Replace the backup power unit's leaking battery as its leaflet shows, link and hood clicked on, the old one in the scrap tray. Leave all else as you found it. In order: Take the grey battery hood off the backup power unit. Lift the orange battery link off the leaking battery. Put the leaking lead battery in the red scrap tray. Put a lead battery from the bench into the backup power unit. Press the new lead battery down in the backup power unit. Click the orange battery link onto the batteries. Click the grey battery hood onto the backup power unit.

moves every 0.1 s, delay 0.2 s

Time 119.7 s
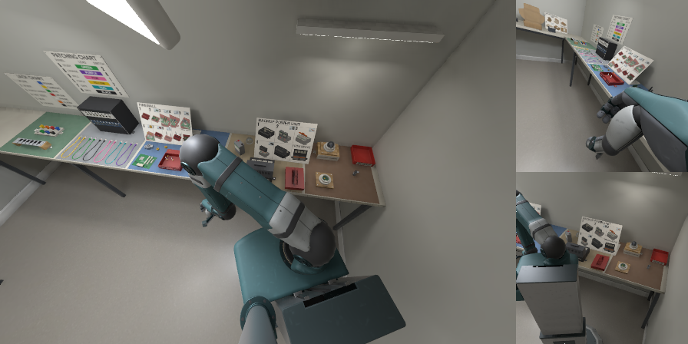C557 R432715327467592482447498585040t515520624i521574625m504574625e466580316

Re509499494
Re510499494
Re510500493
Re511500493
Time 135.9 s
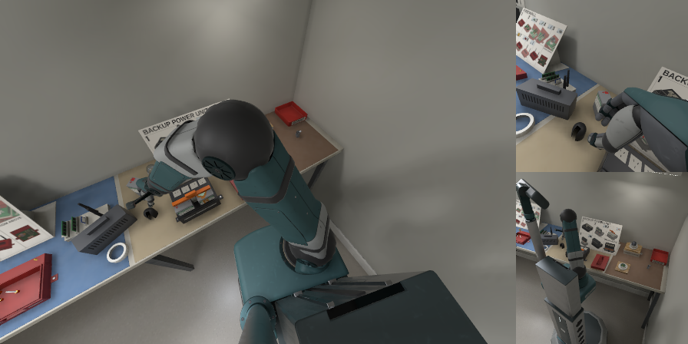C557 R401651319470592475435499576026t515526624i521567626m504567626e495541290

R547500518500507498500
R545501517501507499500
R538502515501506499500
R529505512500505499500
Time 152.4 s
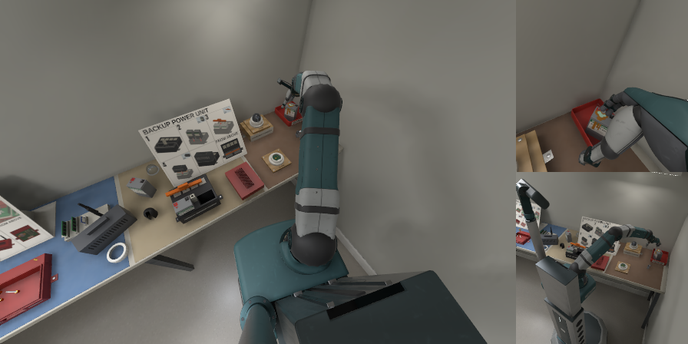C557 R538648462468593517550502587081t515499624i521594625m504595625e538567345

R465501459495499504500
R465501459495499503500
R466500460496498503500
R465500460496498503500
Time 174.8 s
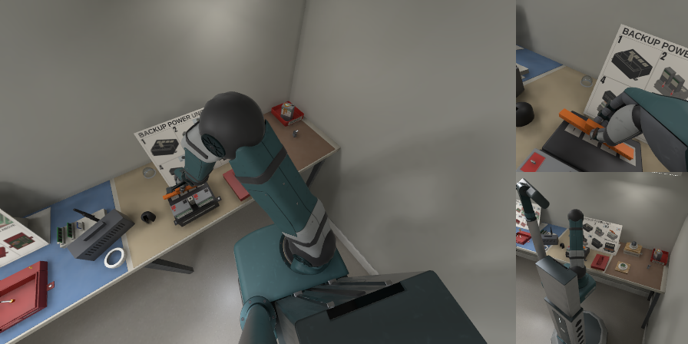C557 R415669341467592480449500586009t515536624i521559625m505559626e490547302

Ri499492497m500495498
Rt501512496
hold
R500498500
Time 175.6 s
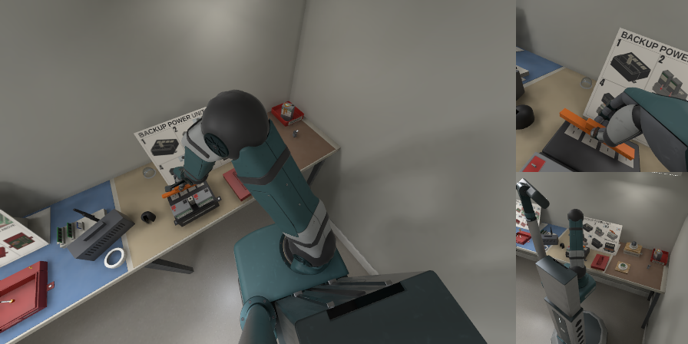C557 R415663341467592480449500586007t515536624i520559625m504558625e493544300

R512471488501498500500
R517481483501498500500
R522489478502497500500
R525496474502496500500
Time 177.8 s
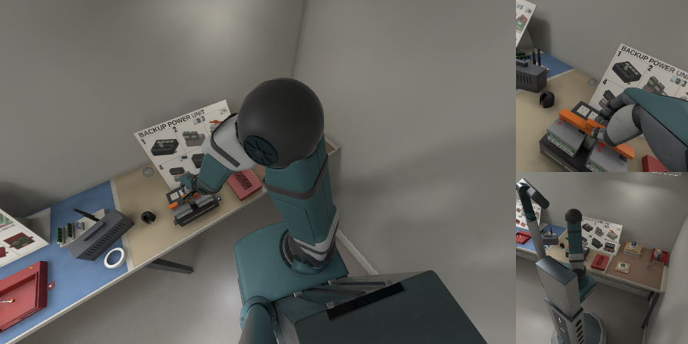C557 R429658327470594483442496581007t515536624i520559625m504559625e506536291

R500503500
R500501500
hold
hold
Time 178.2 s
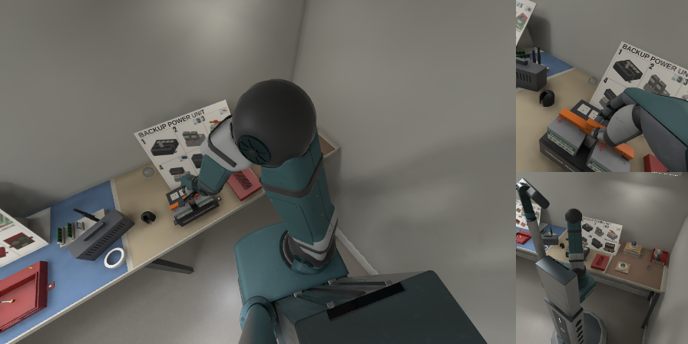C557 R429659327469594483442496581007t515536624i520559625m504559625e504537292

R500502500t502524490i500484494m500491496
R500503500t506540477i499474487m501485492
R500505500t508548467i499468481m501481489
R500507500i498468481
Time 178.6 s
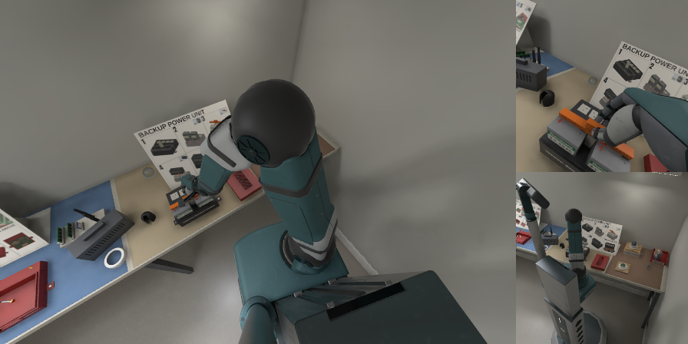C557 R429660327469594483442496581006t515537624i521558625m504558625e504537292

R500509500m500481490
R500512500
R500514500t508547467
R499515500
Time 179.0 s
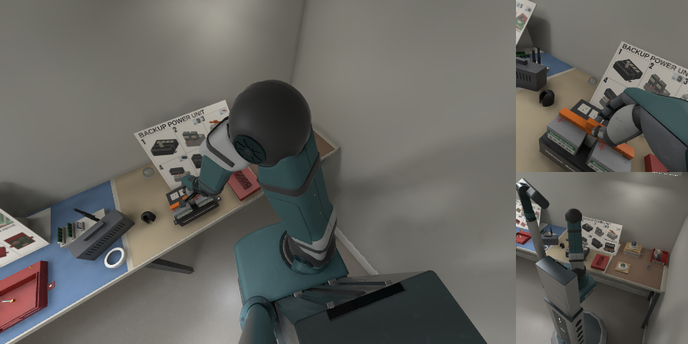C557 R429661327469593483442495581005t515538623i521558624m504558625e502538293

R499515500
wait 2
R499511500
R499507500
R499503500
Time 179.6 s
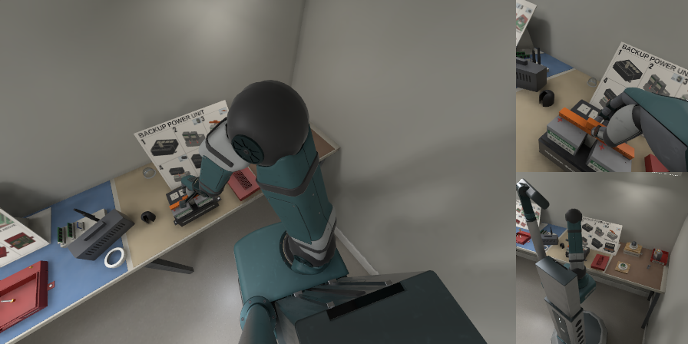C557 R428661327468593484442494581005t515538623i521558624m504558625e502538293

R499500500
R499498500
R500497500
hold
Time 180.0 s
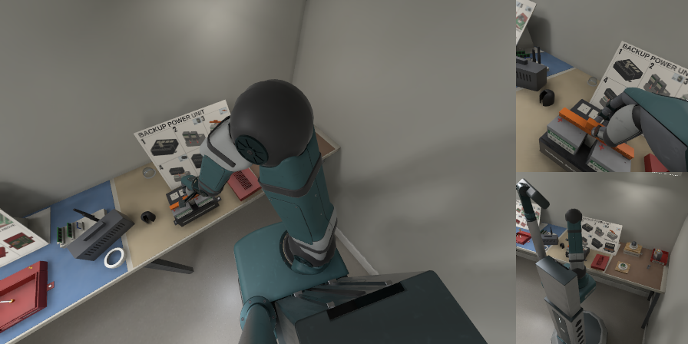C557 R429660327469594483442496581005t515538623i521558624m503558625e503537292

hold
R500499500t504527487i499483492m501490495
Rt500501500i500499500m500499500
Rt500498500i500502500m500502500
R500500500t500497500i501504500m500504500
Rt501490500i500510500m500509500
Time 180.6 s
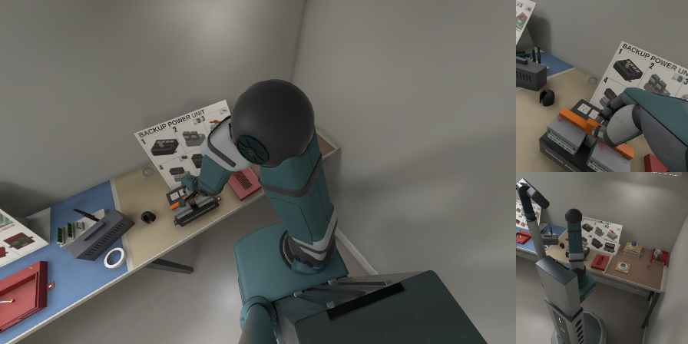C557 R429660327469594483442496581007t514537624i520559625m504558625e504537292

Rt501490500i501511501m500508500
Rt501493500i500505501m500505500
Rt500498500i500499500
Rm501500500
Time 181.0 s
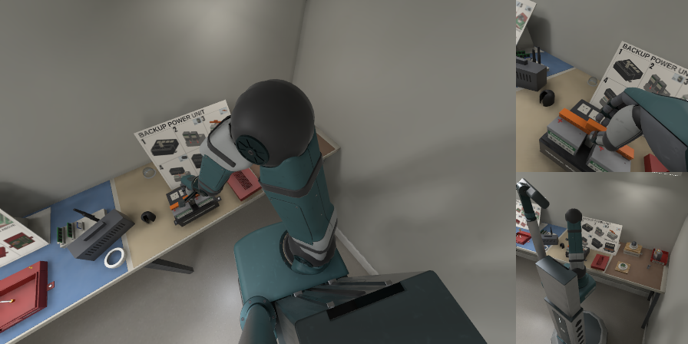C557 R429660327469594483442496581024t515528624i521568625m503566625e504537292

R500501500
hold
hold
hold
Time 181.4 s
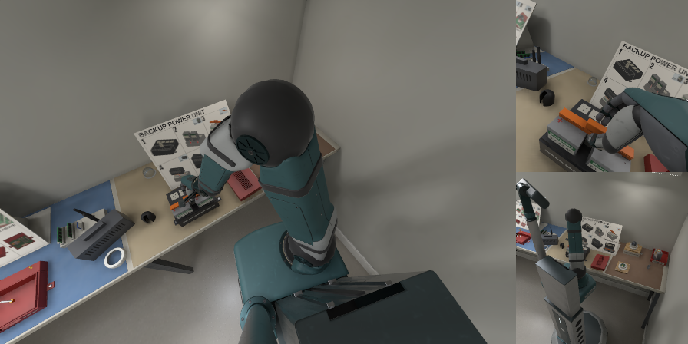C557 R429660327469594483442496581027t515526624i521567625m504568625e503537292

R500490500
R498481499500499500500t500498500i500502500m500502500
R491482496500498500500
R483488494499497500500
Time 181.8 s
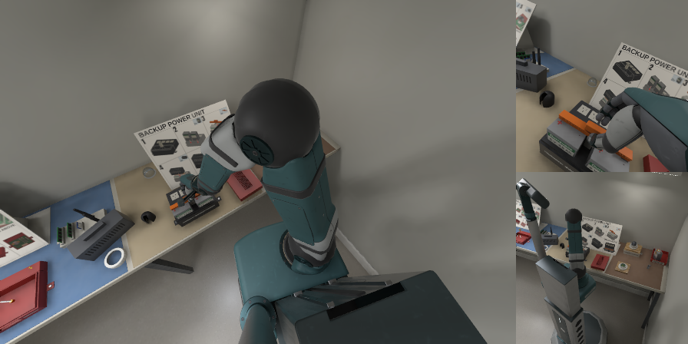C557 R429656326470594483441496581027t515526624i521567625m504568625e507536290

R471494490499496500500
R461498485499494501500
R455500482499493501500
R452501481499493500500
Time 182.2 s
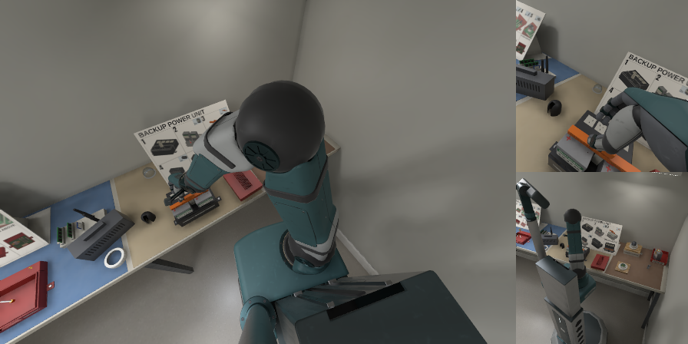C557 R419653323470593480437497578030t515524624i521569625m504569625e505536289

R450500481499494501500
R451499481499495501500
R451500481498495501500
R451500480499495501500
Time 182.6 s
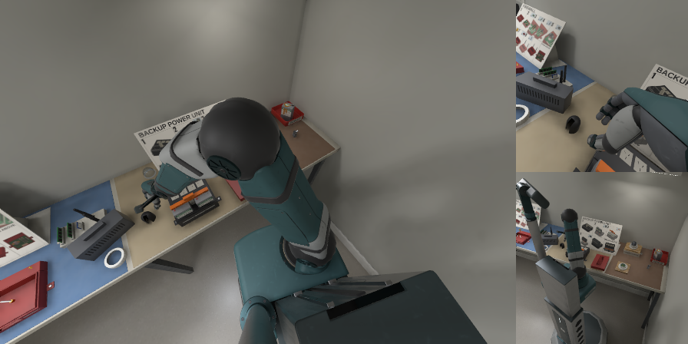C557 R398653315472593476430498571030t515524624i521569625m504569625e494541289

R451500480499495501500
R451500481499496501500
R452500481498497501500
R452500481498497501500
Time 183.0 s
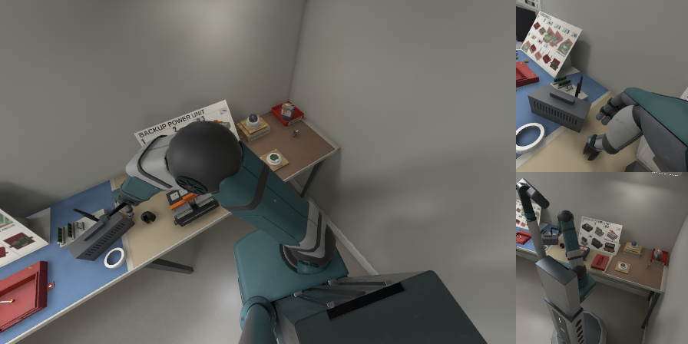C557 R377653307474592472424499566030t515524624i521569625m504569625e482549288

R452500482499497501500
R454500483499497501500
R462502486499498501500
R471504489499499501500
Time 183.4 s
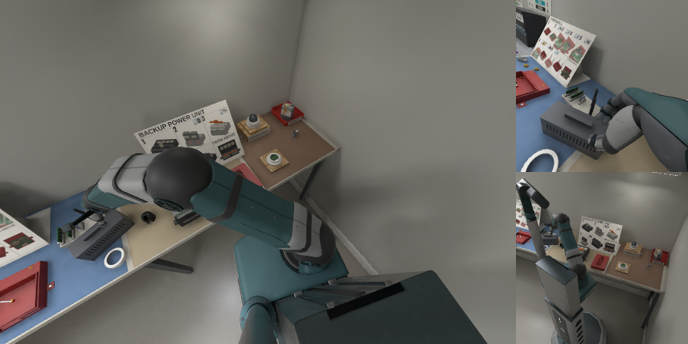C557 R353653298476592468421500561030t515524624i521569625m504570625e467563286

R482511493
R491517497
R496515499500500501500
R499510500
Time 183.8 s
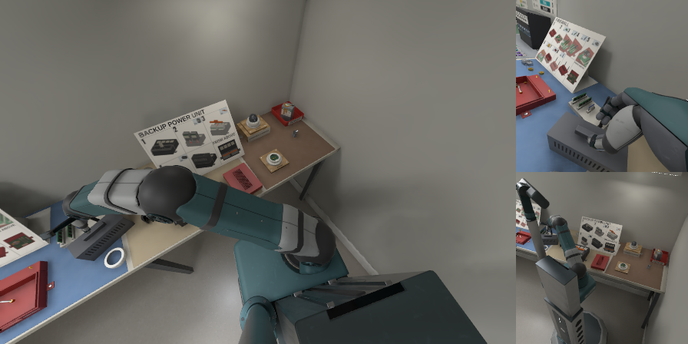C557 R345657294476591467420501560030t515524624i521569625m504570625e461570285

R501505500
hold
hold
hold
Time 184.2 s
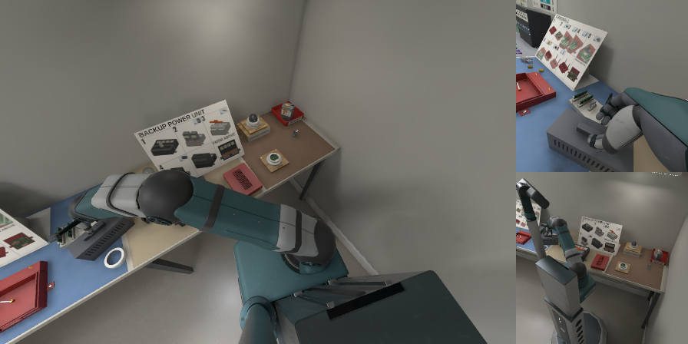C557 R344661294475591467420500560030t515524624i521569625m504570625e459573285

hold
R499508502
R498516504t500504500i500496500m500495500
R499518503
R500515501t500504500i500496500m500495500
R501508500t500504500i500496500m500495500
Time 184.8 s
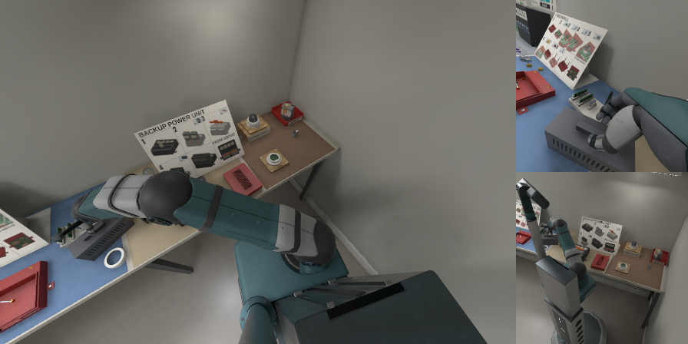C557 R343664295475591467420500560029t515525624i521568625m504569625e458576286

Ri500496500m500495500
Rt500503500i500496500m500495500
Rt500503500i500496500m500494499
Rt500503500i500496500m500494499
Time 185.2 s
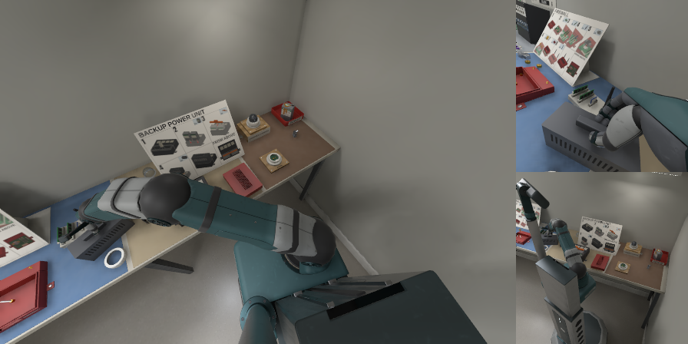C557 R343668295475591467420500560018t515530624i521563625m504562626e457578286

Rt500499500i500496500m500499500
Ri500495500
Rt500503499i500499499m500499499
Rt501509498i500497499m500497499
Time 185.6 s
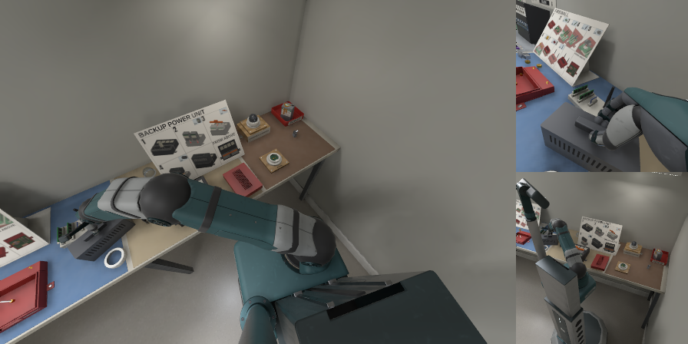C557 R343668295475591467420500560014t515529625i521558626m504558626e457578286

Rt501514496i500495497m500496498
Rt501515496i500493497m500495498
hold
hold
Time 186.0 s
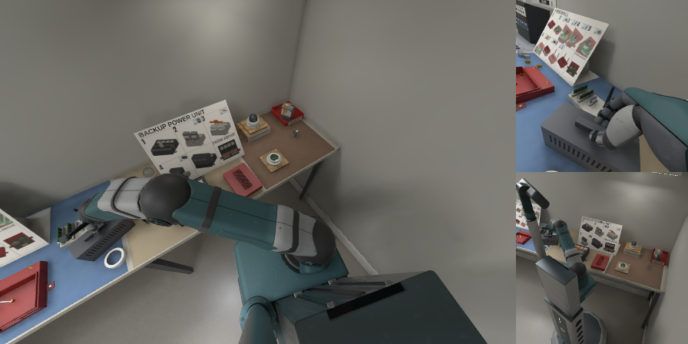C557 R343668295475591467420500560012t515531624i521558625m504558625e457578286

R500488500
R500475500
R500461500
R500452500
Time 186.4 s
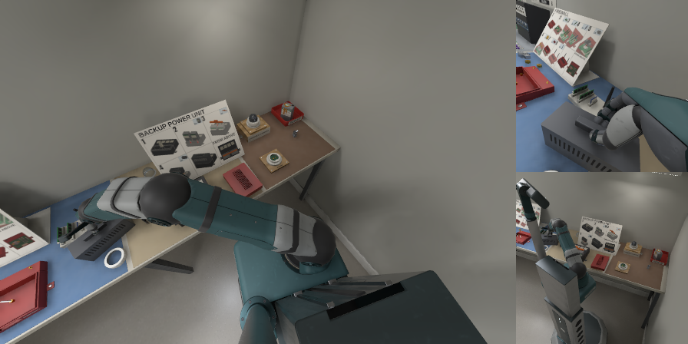C557 R344665295475591467420500560011t515532624i521558625m504558625e459575286

R500448500
R501449501
R506455502
R511463503500501500500
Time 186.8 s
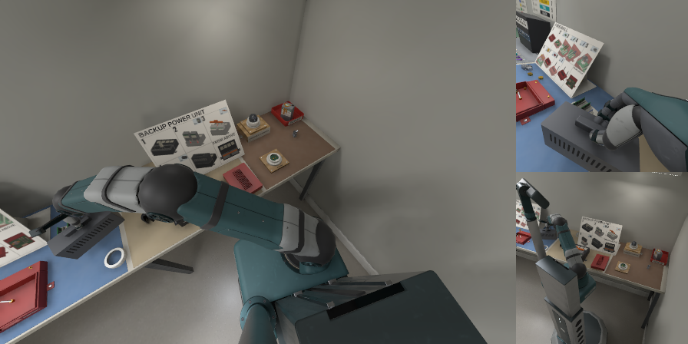C557 R343644295475591467420500560011t515532624i521558625m504558625e464566285

R519473506
R528482509500502499500
R538490513500503499500
R545496515500503500500
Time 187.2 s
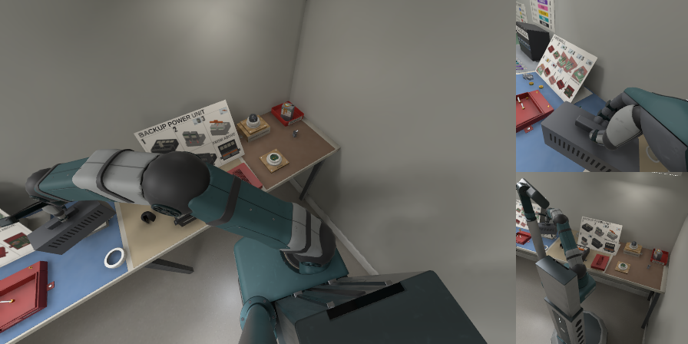C557 R348631297475591468421500561011t515532624i521558625m504558625e470559285

R549499516500504500500
R550499517500504499500
R550500517500504499500
R550500517500505499500
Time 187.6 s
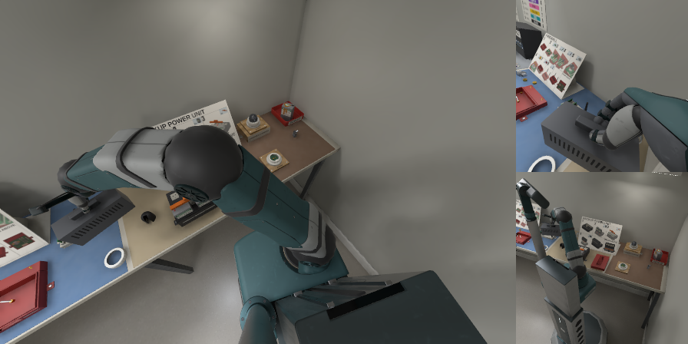C557 R367628303473591469424499566011t515532624i521558625m504558625e484547285

R550500518500505499500
R550500518500505499500
R550500517500506499500
R550499518500506499500
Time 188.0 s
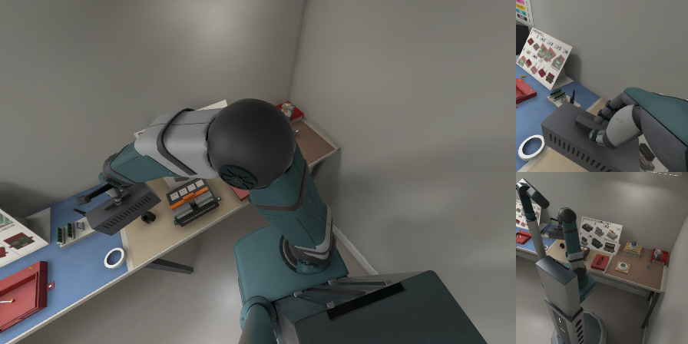C557 R388628311471591472430500571011t515532624i521558625m504558625e500538285

R550499518500507499500
R550500518500507499500
R547500517501507499500
R541500515500507499500
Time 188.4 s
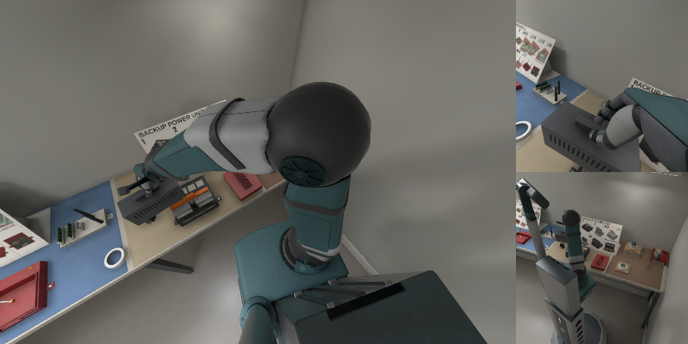C557 R413628319468592475438500579011t515532624i521558625m504558625e519532281

R531504512500505499500
R520510509500504499500
R510520506
R504529503
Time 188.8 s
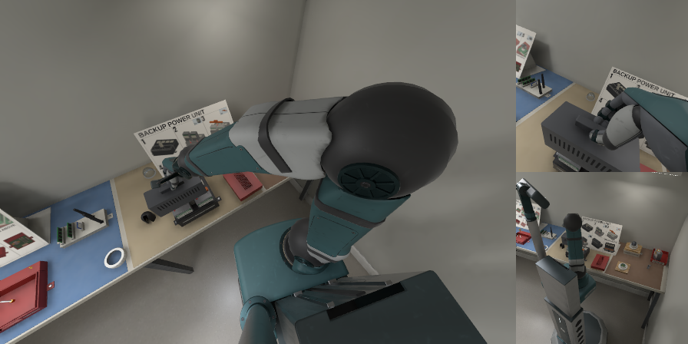C557 R428629323467592478445500583011t515532624i521558625m504558625e526531278

R501533501
R500532501
R501524501
R501515500
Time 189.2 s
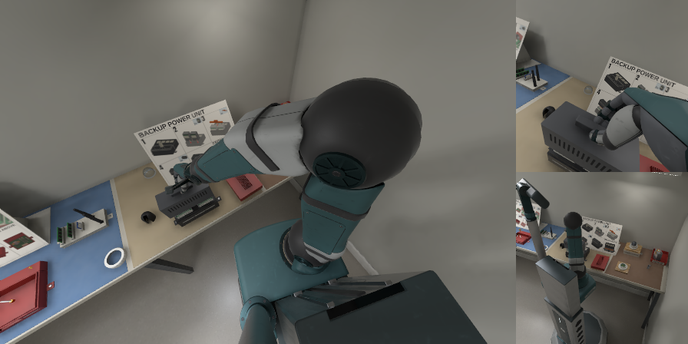C557 R430641325467592479447500584011t515532624i521558625m504558625e520532282

R501507500
hold
hold
hold
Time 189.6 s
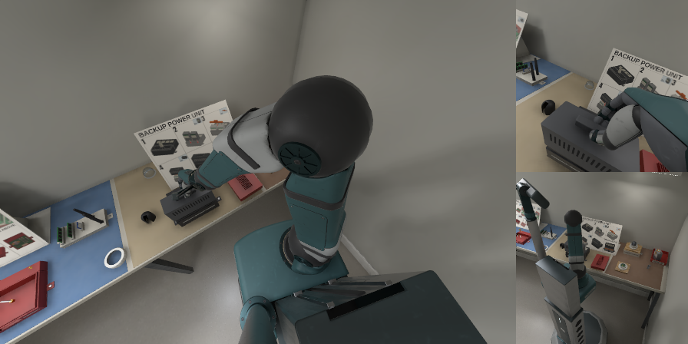C557 R431648325467592479447500584011t515532624i521558625m504558625e514533285

hold
hold
R499499500
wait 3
R501501500
R502503500501499500500
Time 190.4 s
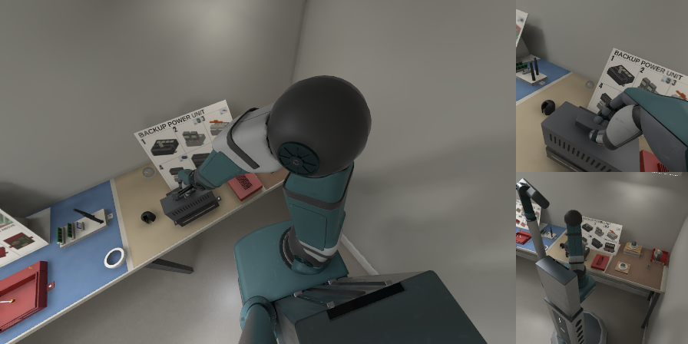C557 R430648325467592479447500584011t515532624i521558625m504558625e514533285

R502504499502498500500
R501505499501499500500
R500505500
R500505500
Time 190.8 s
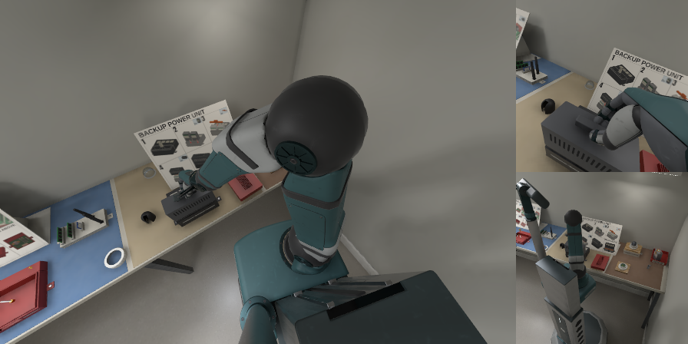C557 R431650325467592480445499584011t515532624i521558625m504558625e514533286

R500505500
R500505500
R500503500
R500501500
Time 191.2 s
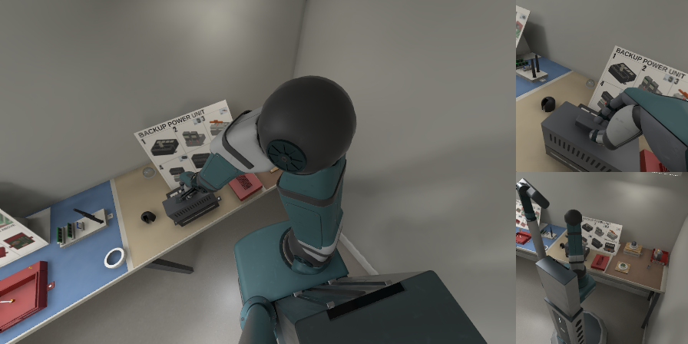C557 R431652325467592480445499584011t515532624i521558625m504558625e511534287

hold
R500500500
hold
R501501500t502525490i499484493m500490495
R501502500t505541478i498473486m501484491
R501503501t507549469i497467481m501480489
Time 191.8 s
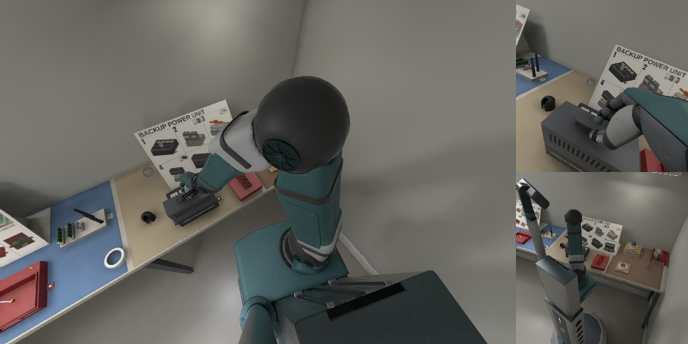C557 R431653325467592480445499584011t515532624i521558625m504558625e511534288

R501506500
R501508500m499481490
R501511500
R500514500t507548468m500482490
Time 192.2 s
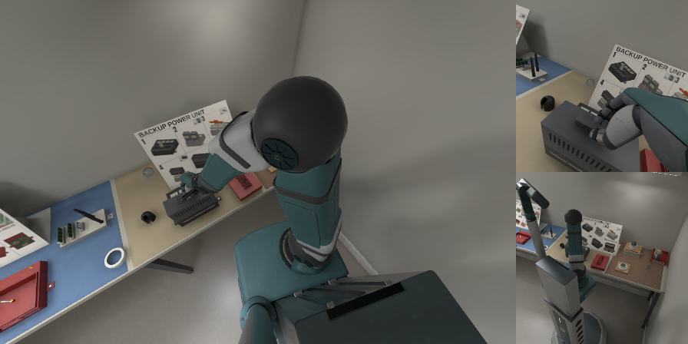C557 R431654325467592480445498584009t516533624i521557625m505557625e510535288

R500515500
R500516500
hold
hold
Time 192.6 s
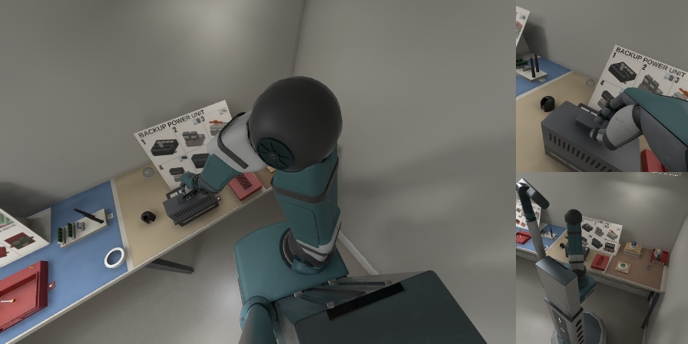C557 R430654325466592481445497584009t516533623i521556624m503557624e508535289

R502512500
R502507500
R502503500
R502500501
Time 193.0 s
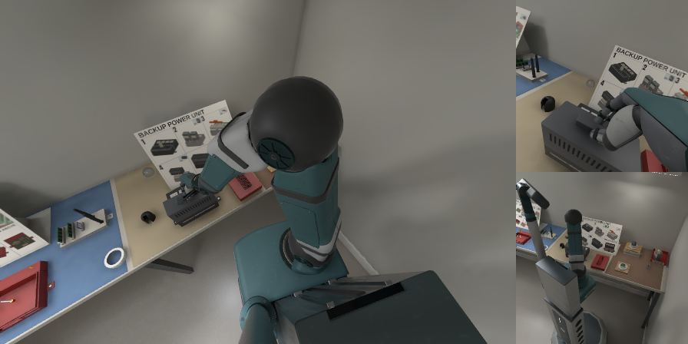C557 R430654325466592480445498584009t515533623i521556625m502557624e510535288

R502498501
R501497501
hold
hold
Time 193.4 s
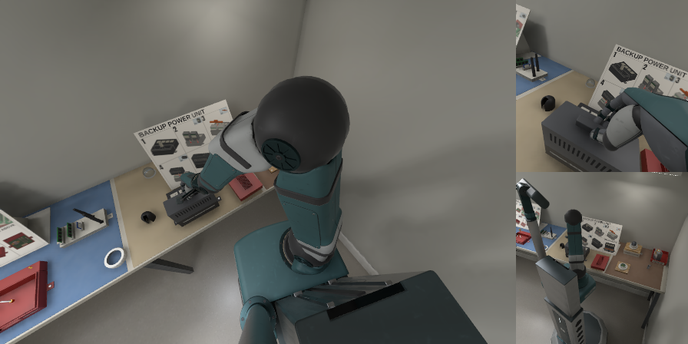C557 R431653325467592480445499584009t515533623i521557625m502557624e511534288

R501499500t504528489i499483492m502491496
Rt501500500i500499500m500499500
R501500500t500498500i500502500m500502500
R501500500t500497500i499504500m499504500
Rt500492500i500510500m500511500
Rt500492500i500512500m500512500
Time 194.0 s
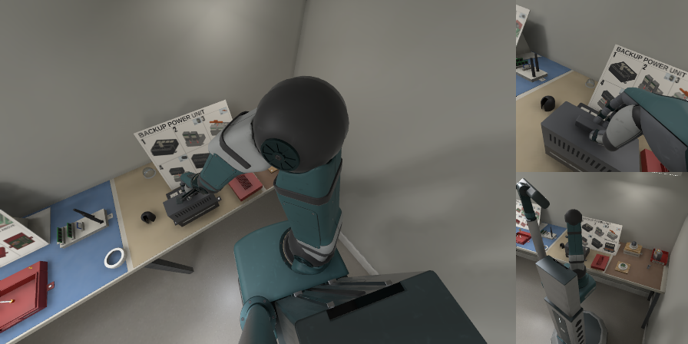C557 R431653325467592480445499584013t515530624i521558625m502558625e510534288

Rt500495500i500508500m502508500
Rt500499500i500503500m502502500
R501495500m502500500
R501484500
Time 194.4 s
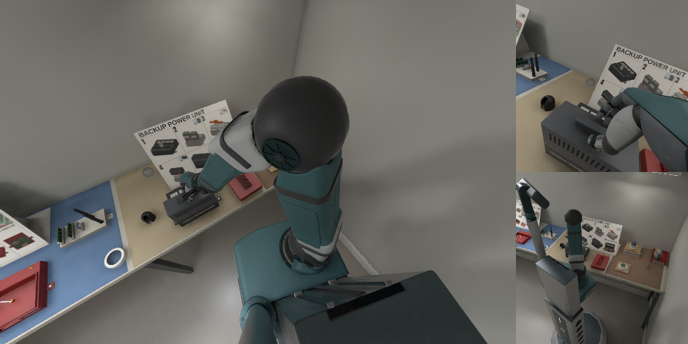C557 R431653325467592480445499584032t515523624i521570625m502570625e510534288

R502472498t500488500i500513500m501513500
R504462494500499500500t500476500i500524500m500525500
R506459491t500467499i500530500m500533501
R506462490500498500500i500521500m500524500
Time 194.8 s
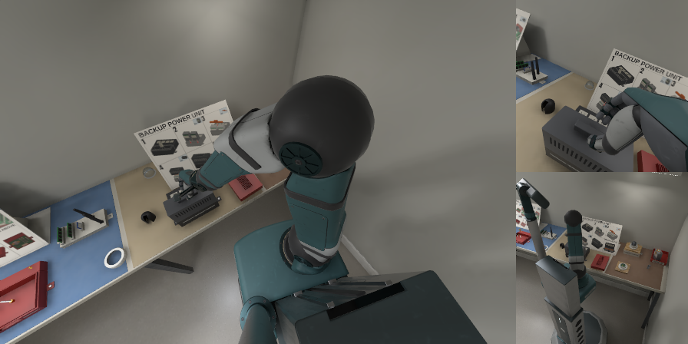C557 R432647325467592480445499584036t515521624i521573625m504573625e516532284

R504469491i500513498
R501475494
R501480495500499499500
R503485495m500501500
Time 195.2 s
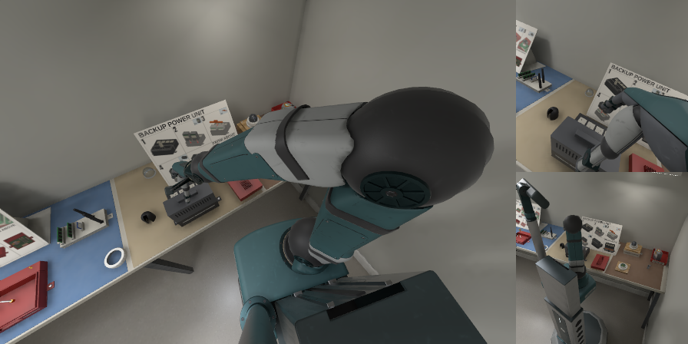C557 R434629321468592480444498583096t515489623i521603625m504605625e533530275

R504491495
R503497497500500500500
hold
hold
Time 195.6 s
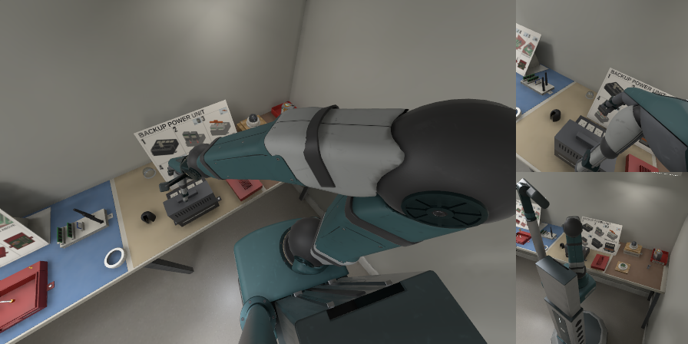C557 R435624319468593479443499582096t515488623i521604625m504606625e537530272

hold
hold
hold
hold
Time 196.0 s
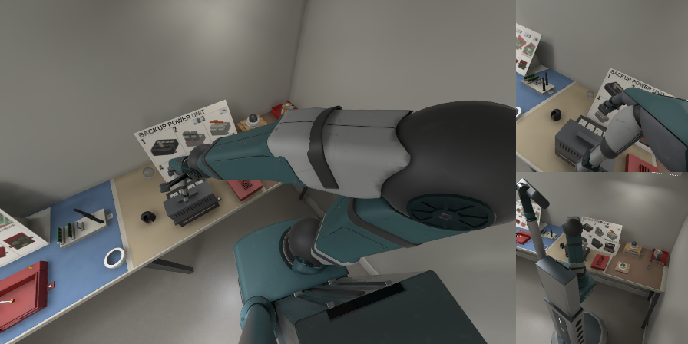C557 R435624319468592479443499582096t515488623i521604625m504606625e537530272

hold
hold
hold
hold
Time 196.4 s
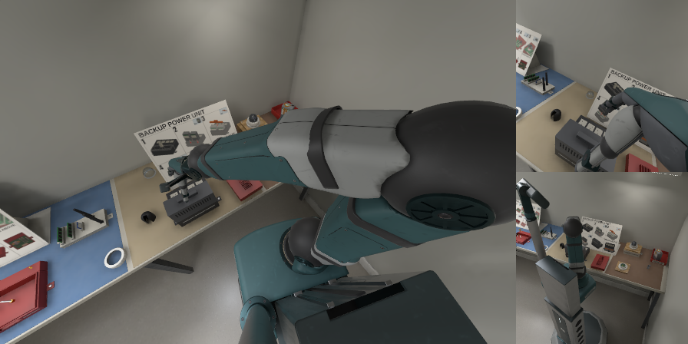C557 R435624319468592479443499582096t515488623i521604625m504606625e537530272

hold
hold
hold
hold
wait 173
done
